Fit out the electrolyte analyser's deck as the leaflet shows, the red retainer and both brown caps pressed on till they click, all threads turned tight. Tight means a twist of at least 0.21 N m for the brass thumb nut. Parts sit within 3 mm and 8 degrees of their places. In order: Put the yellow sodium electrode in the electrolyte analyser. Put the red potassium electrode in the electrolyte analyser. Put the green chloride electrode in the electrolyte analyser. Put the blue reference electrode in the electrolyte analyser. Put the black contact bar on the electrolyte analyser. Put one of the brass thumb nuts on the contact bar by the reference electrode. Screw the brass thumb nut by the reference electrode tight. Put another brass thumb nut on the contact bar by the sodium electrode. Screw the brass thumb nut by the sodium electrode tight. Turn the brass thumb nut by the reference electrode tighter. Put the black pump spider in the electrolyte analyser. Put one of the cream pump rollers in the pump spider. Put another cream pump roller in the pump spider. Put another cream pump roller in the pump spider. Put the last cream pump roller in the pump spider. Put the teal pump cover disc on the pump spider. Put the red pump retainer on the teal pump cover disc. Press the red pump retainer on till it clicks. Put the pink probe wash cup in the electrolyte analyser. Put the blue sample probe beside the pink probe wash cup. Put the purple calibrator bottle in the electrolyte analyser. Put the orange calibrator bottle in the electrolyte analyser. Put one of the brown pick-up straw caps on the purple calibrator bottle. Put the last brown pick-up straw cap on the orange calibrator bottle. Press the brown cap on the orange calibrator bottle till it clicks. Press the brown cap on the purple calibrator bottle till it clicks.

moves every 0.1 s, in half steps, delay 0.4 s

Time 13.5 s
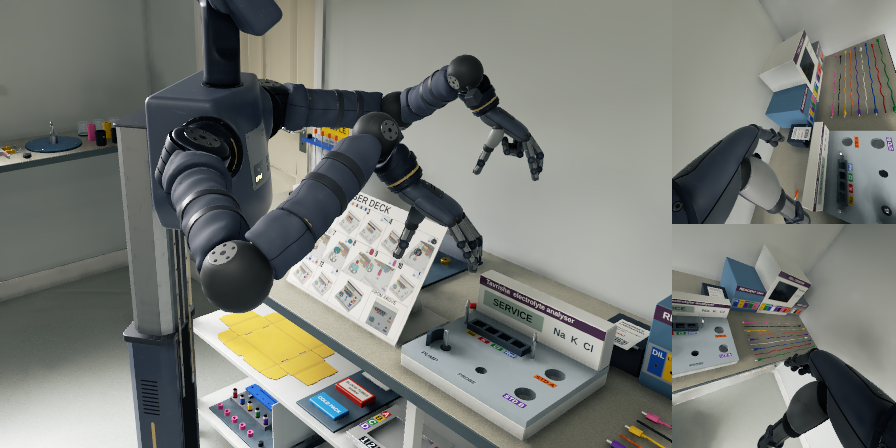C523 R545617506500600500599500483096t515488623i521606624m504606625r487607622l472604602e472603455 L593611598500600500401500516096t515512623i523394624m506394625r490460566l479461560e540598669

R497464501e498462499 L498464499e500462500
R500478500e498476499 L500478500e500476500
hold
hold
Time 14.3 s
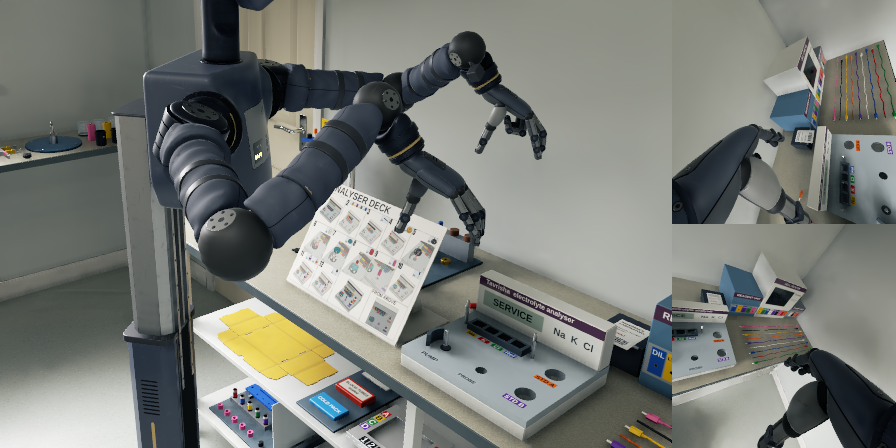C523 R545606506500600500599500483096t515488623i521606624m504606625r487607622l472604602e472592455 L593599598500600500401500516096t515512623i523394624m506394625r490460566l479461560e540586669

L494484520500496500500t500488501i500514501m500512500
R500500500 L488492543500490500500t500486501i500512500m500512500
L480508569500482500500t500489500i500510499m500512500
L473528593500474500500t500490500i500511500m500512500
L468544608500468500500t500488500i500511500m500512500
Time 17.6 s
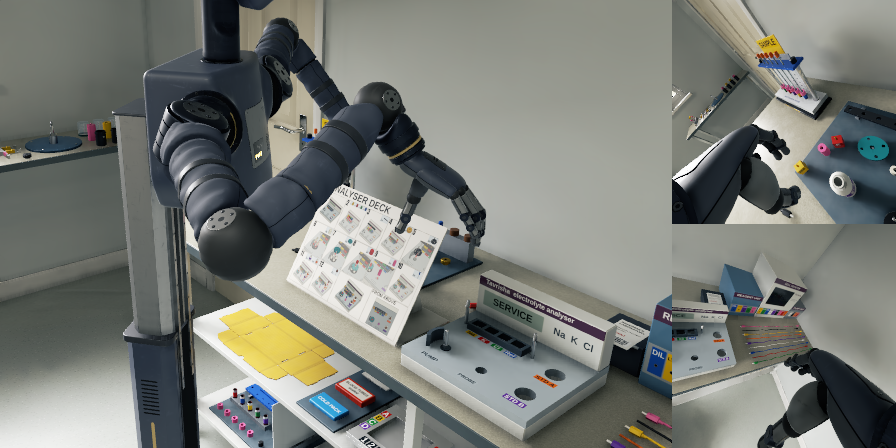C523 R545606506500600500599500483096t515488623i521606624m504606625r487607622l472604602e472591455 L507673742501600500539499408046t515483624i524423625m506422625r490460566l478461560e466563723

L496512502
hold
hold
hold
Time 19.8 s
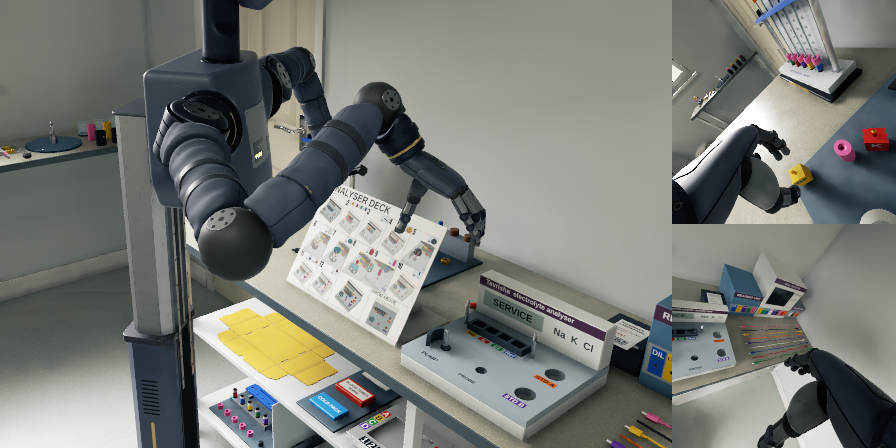C523 R545606506500600500599500483096t515488623i521606624m504606625r487607622l472604602e472591455 L495703751500600500549500413041t515481625i523425625m506424625r490460566l478461560e477581724

L500516500t500496500i500504500m500505500
L500508500t500495500i500504500m500505500
Lt500495500i500504500m500505500
Lt500495500i500505500m500505500
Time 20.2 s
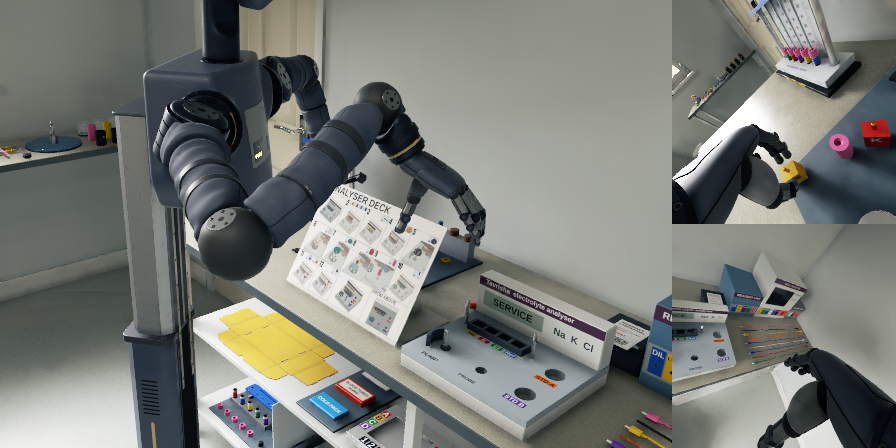C523 R545606507500600500599500483096t515488623i521606624m504606625r487607622l472604602e472591455 L495709751500600500549500413029t515475625i523431625m506431625r490460566l478461560e479586723

Lt500501500i500505500m501500500
Lt500495499i500501500m500502499r500500499
Lt501486496i499504498m500506497r500500497l501500498
Lt502478493i499507497m499510496
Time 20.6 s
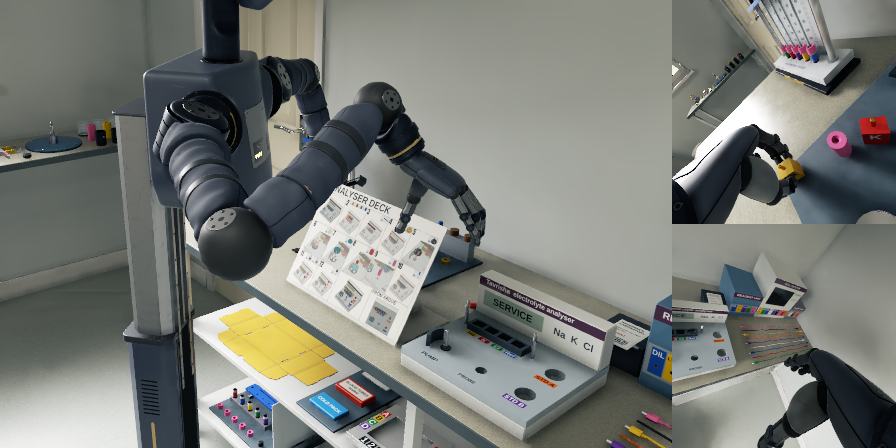C523 R545606506500600500599500483096t515488623i521606624m504606625r487607622l472604602e472591455 L495711751500600500549500413020t515471625i524435625m506436626r490460566l478461560e480589722

Lt502478492i499510497m499511496r500500497l501500497
Lr500500497
Lr500500497l501500497
L500496500i498511496m500512495r500500497
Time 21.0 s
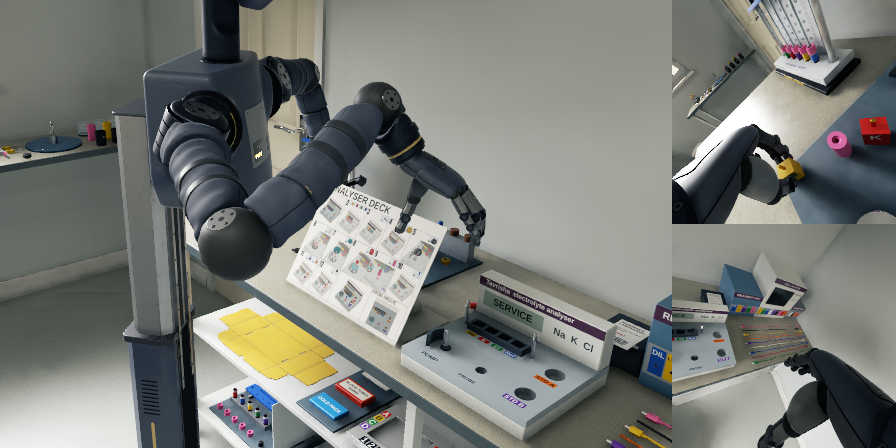C523 R545606507500600500599500483096t515488623i521606624m504606625r487607622l472604602e472591455 L495711751500600500549500413018t515469625i524436625m506437625r490460565l479461559e480589722

L500486500r500500497l500500498
L504474498l500500498
L517456492500502500500m499511495r500499497l500499498
L533438486500504500500
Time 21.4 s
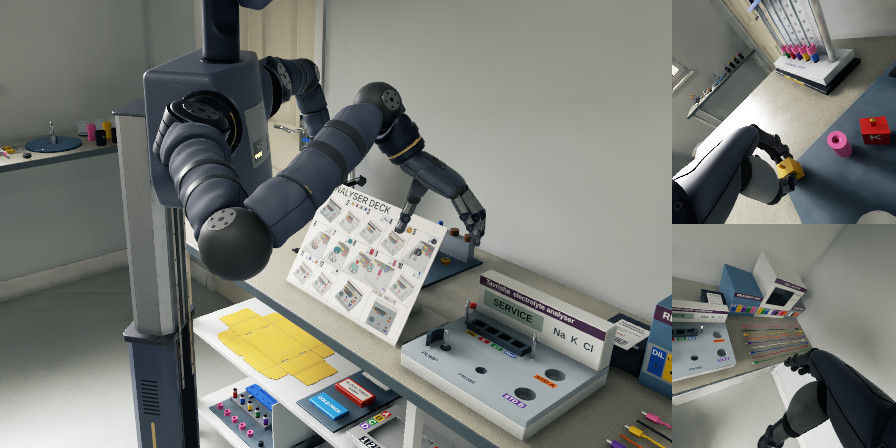C523 R545606506500600500599500483096t515488623i521606624m504606625r487607622l472604602e472591455 L495711751500600500549500413016t516468624i524436625m506437626r490460561l479461555e480589722

L552424477500508500500
L569416469500510500500i499510497r500499499l500499499
L582416461500512500500
L588424456500516500500
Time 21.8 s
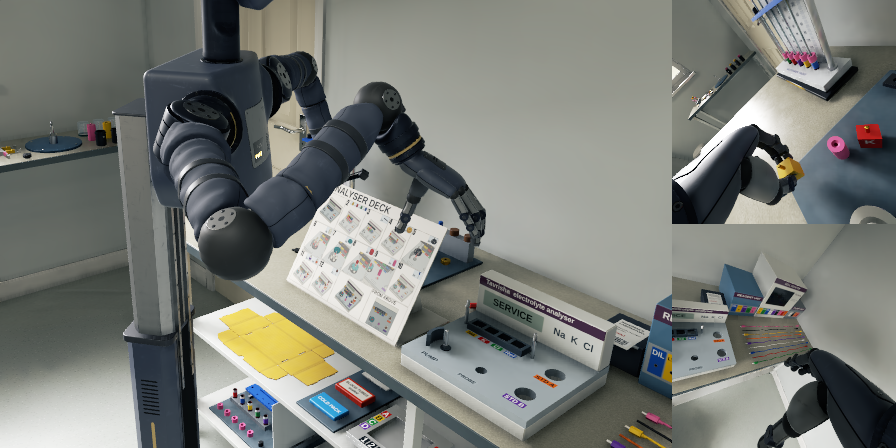C523 R545606507500600500599500483096t515488623i521606624m504606625r487607622l472604602e472591455 L497704750500600500548500412016t516469624i524437625m506437625r490460558l479460553e478584723

L599450446500520500500i498510497r499499499l500499499
L606474439500522500500
L609488431500524500500
L607490428502526501500
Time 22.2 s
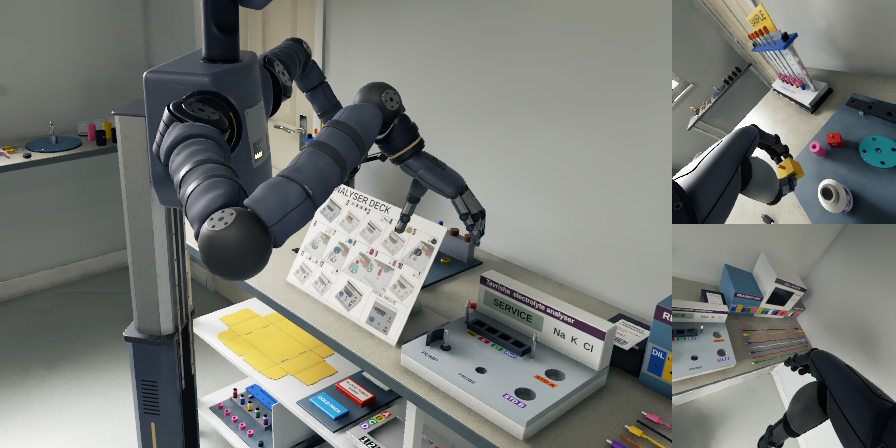C523 R545606506500600500599500483096t515488623i521606624m504606625r487607622l472604602e472591455 L510689745500600500543500410016t516469624i524437625m506437625r490459557l478459552e474576724

L602488421500528500500
L598486416500530500500
L591486412500532500500e557540476
L589486408501532498500
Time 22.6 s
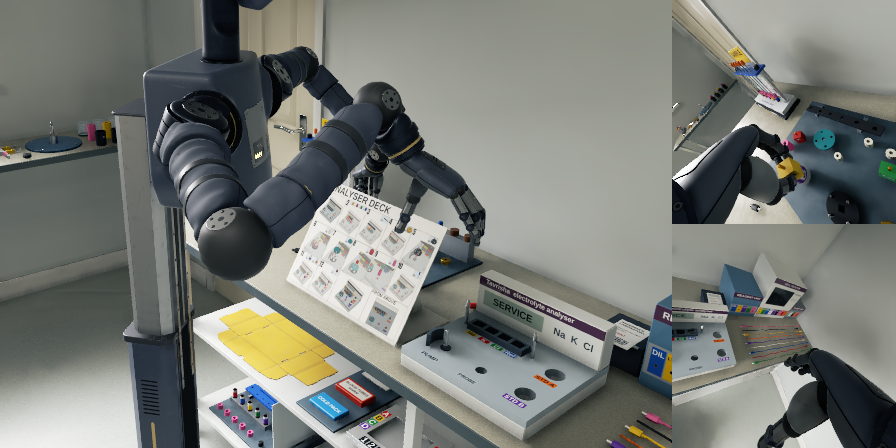C523 R545606507500600500599500483096t515488623i521606624m504606625r487607622l472604602e472591455 L534680730500600501525501403016t516468624i523437625m506437625r490458556l478458551e479581723

L584486405501532498500
L577488400500532500500
L571486396500534500500
L566486392501534498500
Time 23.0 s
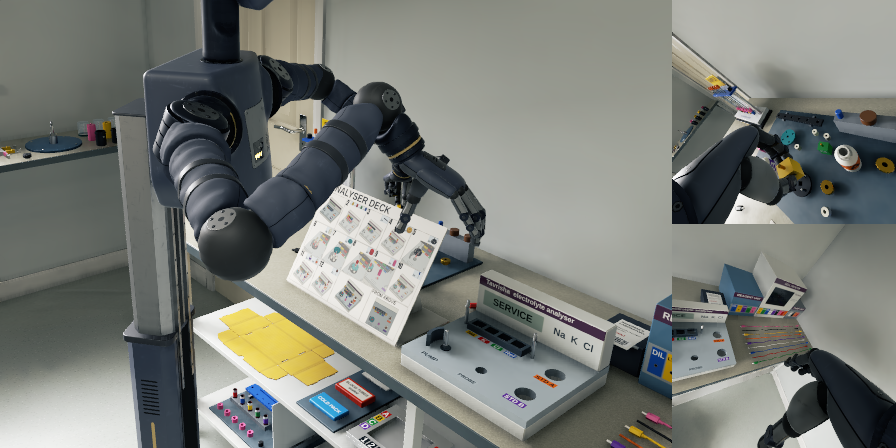C523 R545606507500600500599500483096t515488623i521606624m504606625r487607622l472604602e472591455 L552678715499600501506501400016t516468624i523437625m506437625r490458556l478458551e490592719

L559484388501534498500e561522452
L554486384500532500500e561516449
L548486383500532500500
L541486378500532500500
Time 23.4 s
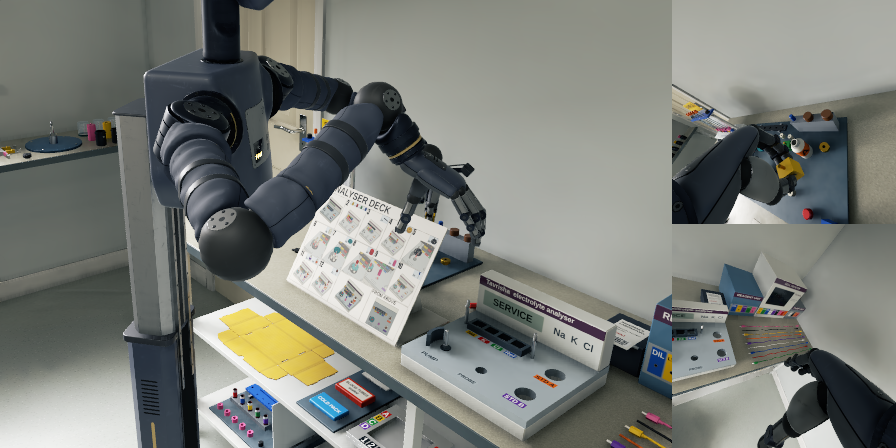C523 R545606507500600500599500483096t515488623i521606624m504606625r487607622l472604602e472591455 L571675691500600501479501402016t516468624i523437625m506437625r490458556l478458551e503599711

L534486378500530500500
L530486378499528497500
L522488375499528497500e549510432
L518486374500526500500e548506426
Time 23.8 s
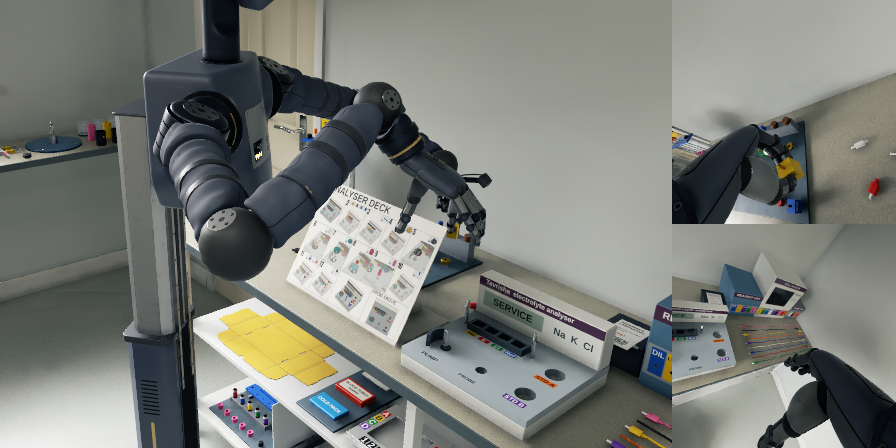C523 R545606506500600500599500483096t515488623i521606624m504606625r487607622l472604602e472591455 L582672666500600502456502410016t516468624i523437625m506437625r490458556l478458551e515604701

L513490374500524500500e544508421
L508496375500522500500e539508418
L501510380500520500500
L499524391498516499500
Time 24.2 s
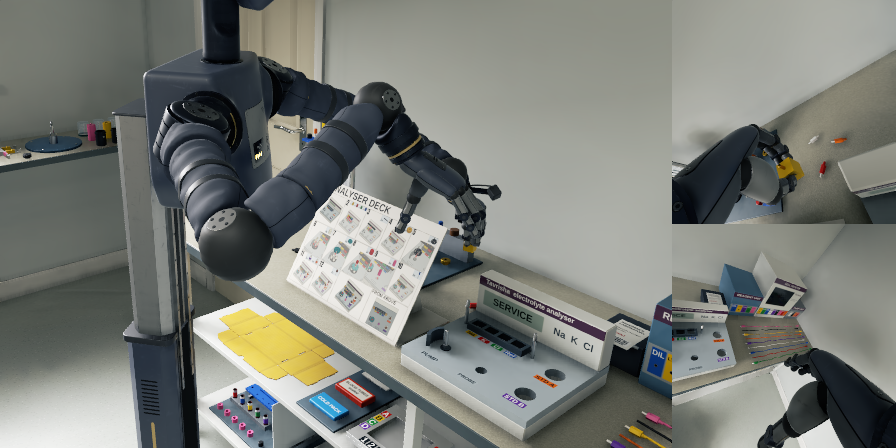C523 R545606507500600500599500483096t515488623i521606624m504606625r487607622l472604602e472591455 L588669639502600502438503421016t516468624i523437625m506437625r490458556l478458551e526607687

L496536413498512499500
L497538437500508500500
L497532464500506500500
L498522484
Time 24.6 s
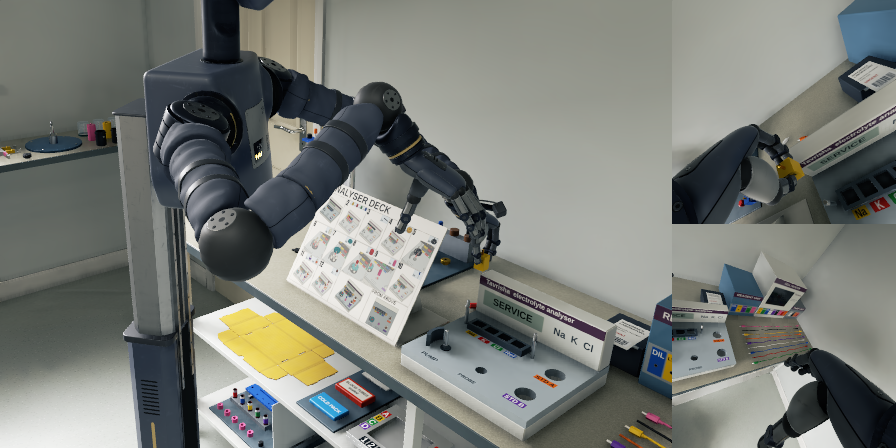C523 R545606506500600500599500483096t515488623i521606624m504606625r487607622l472604602e472591455 L590668616501600502428503431016t516468624i523437625m506437625r490458556l478458551e534609669

L499510497
hold
hold
hold
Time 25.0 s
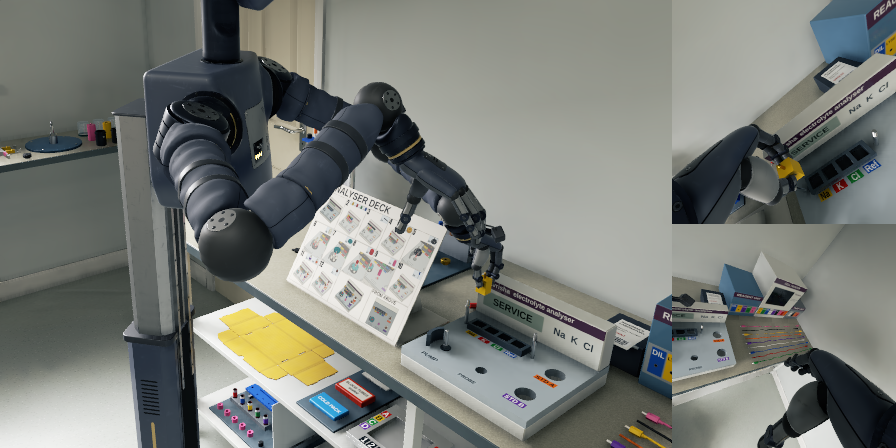C523 R545606506500600500599500483096t515488623i521606624m504606625r487607622l472604602e472591455 L589677601501600502423502436016t516468624i523437625m506437625r490458556l478458551e536614657

L500514500
L500532500e497508493
L500550500e495514487
L500558500e491522484
